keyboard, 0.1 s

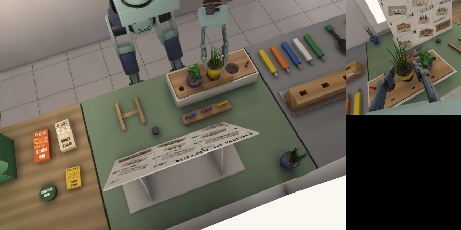R 110 750 547, 6 65 -75, -100 -1 -9, 56. Base. Camera 891, -5 91 41, 100 5 0

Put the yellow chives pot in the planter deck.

> f8 w1 x9
